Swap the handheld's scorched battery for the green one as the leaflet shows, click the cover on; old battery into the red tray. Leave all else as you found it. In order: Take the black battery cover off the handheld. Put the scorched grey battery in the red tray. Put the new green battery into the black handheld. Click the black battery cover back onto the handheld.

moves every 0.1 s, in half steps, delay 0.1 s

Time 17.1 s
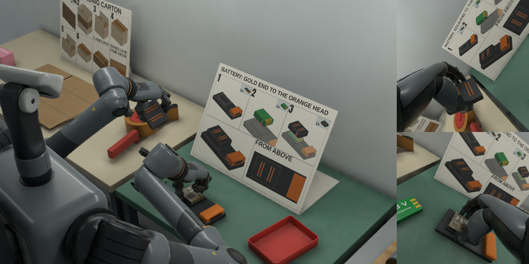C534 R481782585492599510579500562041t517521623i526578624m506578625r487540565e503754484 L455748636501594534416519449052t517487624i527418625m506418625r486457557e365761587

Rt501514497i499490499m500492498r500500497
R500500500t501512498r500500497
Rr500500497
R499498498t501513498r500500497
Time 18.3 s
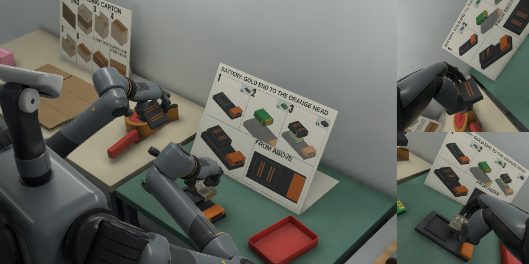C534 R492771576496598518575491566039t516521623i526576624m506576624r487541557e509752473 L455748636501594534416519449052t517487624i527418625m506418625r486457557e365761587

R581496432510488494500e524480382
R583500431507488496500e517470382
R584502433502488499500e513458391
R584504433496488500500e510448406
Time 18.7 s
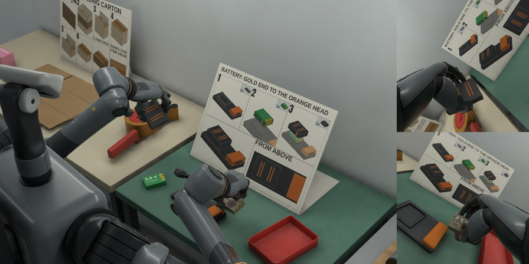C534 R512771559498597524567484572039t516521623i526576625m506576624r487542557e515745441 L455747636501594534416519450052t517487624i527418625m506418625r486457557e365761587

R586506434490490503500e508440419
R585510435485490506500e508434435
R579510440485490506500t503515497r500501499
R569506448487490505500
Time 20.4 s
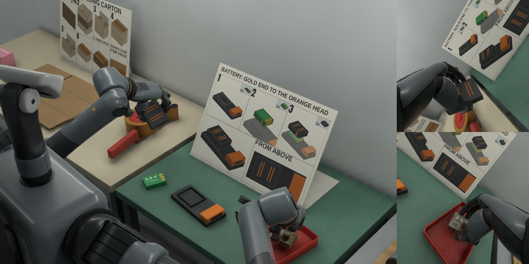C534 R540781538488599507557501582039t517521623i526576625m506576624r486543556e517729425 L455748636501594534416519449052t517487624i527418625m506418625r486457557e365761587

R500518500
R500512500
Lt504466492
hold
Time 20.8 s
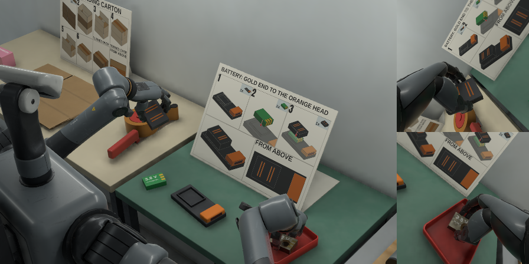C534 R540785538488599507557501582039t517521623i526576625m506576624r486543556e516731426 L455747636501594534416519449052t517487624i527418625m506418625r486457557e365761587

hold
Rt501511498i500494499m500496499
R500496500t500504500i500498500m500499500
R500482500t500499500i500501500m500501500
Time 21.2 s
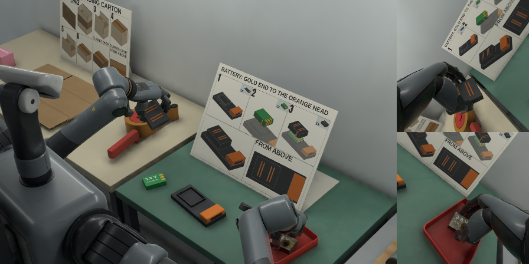C534 R540785538488599507557501582040t517521623i526577625m506577624r486543556e516731425 L455747636501594534416519449052t517487624i527418625m506418625r486457557e365761587

R500468500t500499500i500501500m500501500
R500458500t500498500i500502500m500502500
R495452503502498499500t500498500i500502500m500502500
R480456514503494498500t500492500i501506500m500506500r500499503
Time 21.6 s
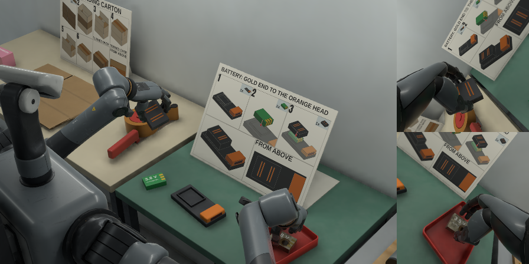C534 R540779538488599507557501582043t517519624i526578625m506578624r486543556e517728425 L455748636501594534416519449052t517487624i527418625m506418625r486457557e365761587

R464464526505488497500t500487500i501511500m500511500r500498506
R448470537510484494500t500483500i501515500m500516500r500498508e506502518
R438476545511482491500t500482500i501515500m500518500r500499506
R430484550513478490500t500484499i501514499m500515500r500500504
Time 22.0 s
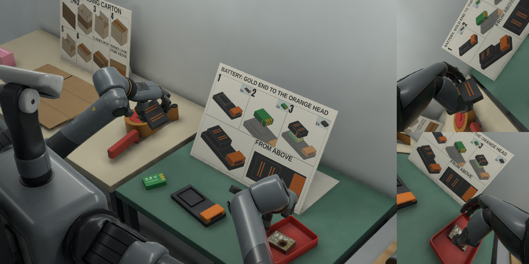C534 R533770544491599511550495587067t517506624i527590625m506589624r487541562e518727427 L455747636501594534416519449052t517487624i527418625m506418625r486457557e365761587

R421490555516476491500i501508500m500508500r500500503
R416494558516476491500
R415496561515474489500
R414498564511474491500
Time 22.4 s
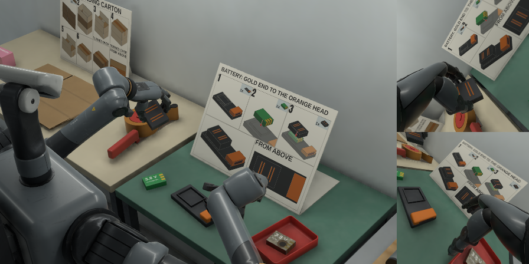C534 R516768557496598520533483593096t517491623i529603624m506603625r487540566e518734435 L455747636501594534416519449052t517487624i527418625m506418625r486457557e365761587

R413500565508472493500
R413504565503472494500
R413504565501474495500e499512582
R414506564498474497500
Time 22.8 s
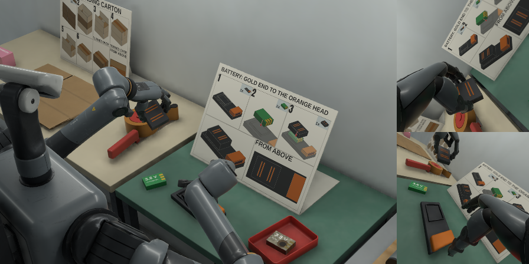C534 R498768572497597524512476596096t517490623i529603625m506603625r487540567e518742450 L455747636501594534416519449052t517487624i527418625m506418625r486457557e365761587

R416510563493474500500
R416512563488474500500
R415514565486474499500
R414514566484472500500
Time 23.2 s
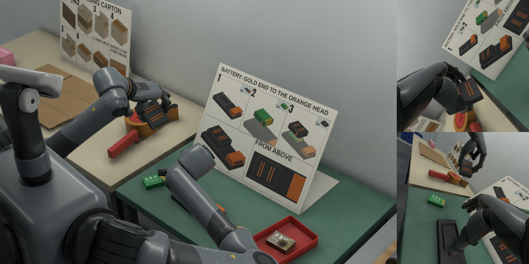C534 R479770586494598518492482598096t517490623i529603625m506603625r487540567e517741471 L455747636501594534416519449052t517487624i527418625m506418625r486457557e365761587

R412514567482472501500
R421514562484476500500
R430514555487480501500
R449508539491484501500
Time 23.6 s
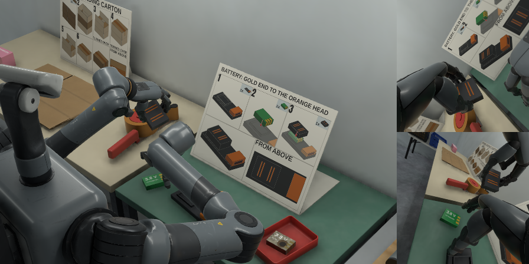C534 R458774602492600501470496595096t517490623i529603625m506603625r487540567e506735499 L455748636501594534416519449052t517487624i527418625m506418625r486457557e365761587

R467504526494490501500
R485502511
R497500502500498500500
hold
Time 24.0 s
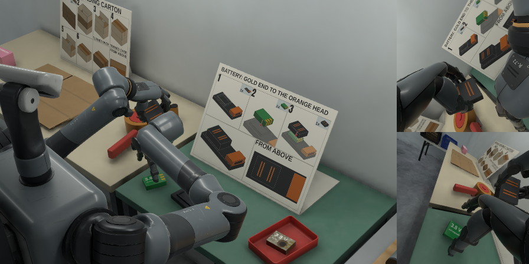C534 R452775607491600496463500593096t517490623i529603625m506603625r487540567e502733505 L455748636501594534416519449052t517487624i527418625m506418625r486457557e365761587

hold
R504512500500502500500t500505501i500497500m500497500
R507524500t500511501i499491500m500492500
R506534499500502500500t500514500i499488500m500488500
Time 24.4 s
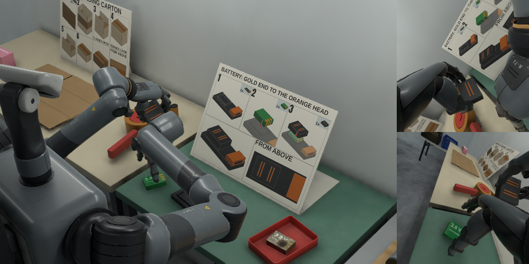C534 R452776607492600497463500593094t517491623i529602625m506603625r487540567e502733505 L455747636501594534416519449052t517487624i527418625m506418625r486457557e365761587

R506536499t500511500i499489500m500488500
R504532500502502499500t500509500i499489500m500488500
R502524499t500511500i499489500m500488500
R500514500t500513500i499489500m500488500
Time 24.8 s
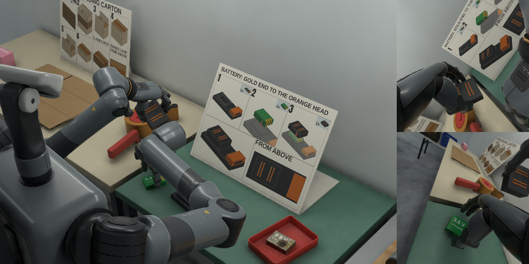C534 R454784607492600497465500594062t517508624i527585625m506586625r487540567e501737503 L455748636501594534416519449052t517487624i527418625m506418625r486457557e365761587

R502506499i499489500m500488500
R502502499t500509500i499490500m500489500
Rt500495500i500498500m500495500
R500500500t500502499i500499499m500500499
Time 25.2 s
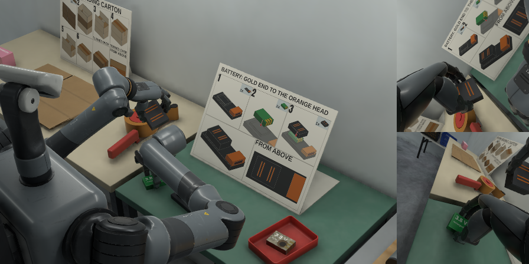C534 R454786607492600497465500594041t517517624i526574625m506574625r487540567e501738503 L455747636501594534416519449052t517487624i527418625m506418625r486457557e365761587

Rt501510498i500497499m500498499r500500498
Rt501518497i499493498m500496498r500500497
Rt501515498
R500496500t501516497i499490498m500492498r500500497 Lt502467492
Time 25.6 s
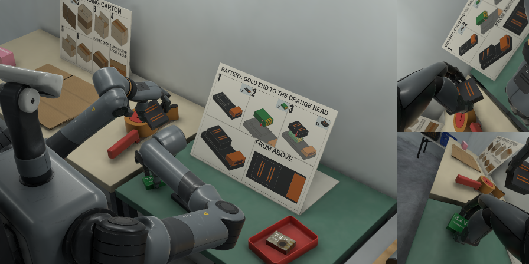C534 R454786607492600497465500594040t517518623i526574624m506574624r487540565e501738503 L455748636501594534416519449052t517487624i527418625m506418625r486457557e365761587

R500482500i499490499r500500497
R502466499500502500500
R506456494500508500500r500500497e515480498
R510454490500514500500
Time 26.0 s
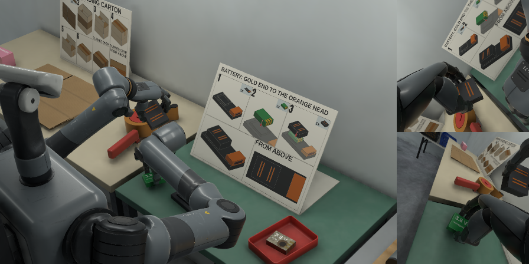C534 R454781607492600497466500594039t516518623i526573625m506574624r487540561e503735503 L455748636501594534416519449052t516487624i527418625m506418625r486457557e365761587

R520460483500526500500
R529470478498536501500r500501498
R536480474500544500500
R538486471500550500500
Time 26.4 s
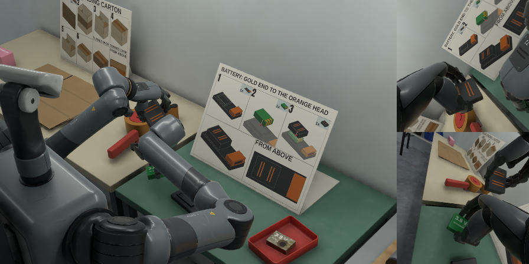C534 R458774604492600499484500599039t516518623i526573625m506574624r487541559e506735500 L455748636501594534416519449052t516487624i527418625m506418625r486457557e365761587

R539492468500552500500r500501498
R539496468500552500500
R540502470498552501500e507514480
R542506469497554499500
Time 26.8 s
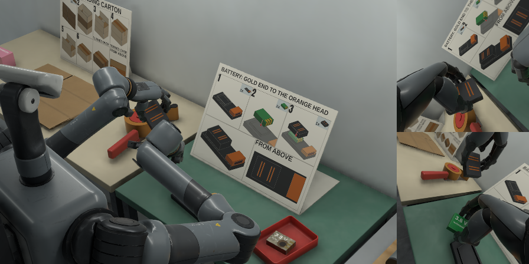C534 R468772596491600503528499596039t516518623i526573625m506574624r486542556e509740492 L455747636501594534416519449052t516487624i527418625m506418625r486457557e365761587

R542512469497554499500
R540516470499552498500
R537516472499548498500
R532516475497544499500
